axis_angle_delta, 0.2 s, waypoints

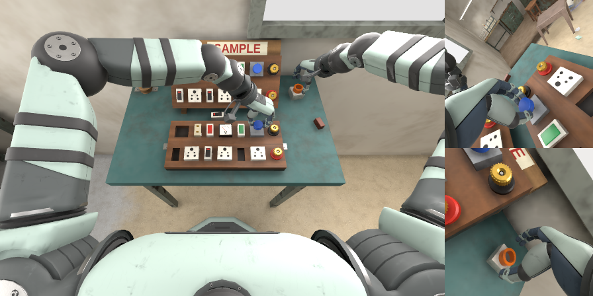R 632 -280 64, 0 0 -100, 98 18 0, 60, tips 12 3 104, 20 76 105, 6 75 105, -8 33 56. L 453 -114 76, 0 0 -100, 1 100 0, 21, tips 13 -21 104, 20 -56 105, 6 -54 105, -9 -36 47. Base. Head 0 63. Camera 118 -2 570, 45 0 -89, 0 -100 0

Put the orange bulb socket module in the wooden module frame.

right position: 0.0 0.0 0.0; gripper: 6.0; thumb: 0.0 0.0 0.0; index: 0.0 0.0 0.0; middle: 0.0 0.0 0.0; ring: 0.0 0.0 -0.1
left position: 0.0 0.0 -0.4; rotation: 0.04 1.00 0.00 1.6; gripper: 0.6; thumb: 0.3 -2.0 -0.6; index: -0.2 1.2 -0.4; middle: 0.0 0.7 -0.3; ring: 0.0 0.0 0.0
base: 0.0 0.0 0.0
